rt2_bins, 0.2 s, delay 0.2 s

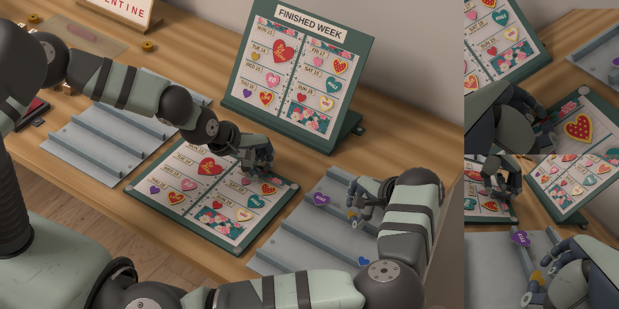R 519 -328 15, -20 33 -92, 85 52 0, 13, tips 14 21 91, 14 58 91, 6 37 62, -8 34 55. L 548 -143 3, -5 -37 -93, -99 14 -1, 2, tips 15 -27 91, 16 -46 92, 5 -36 58, -8 -35 51. Base. Camera -338 -545 1011, 63 34 -70, 47 -88 0

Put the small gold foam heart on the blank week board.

0 128 128 128 128 128 128 213 128 128 128 128 128 128 128 128 128 128 128 128 127 128 128 128 128 128 255 128 128 128 128 128 128 128 128 128 128 128 128 128 128 128
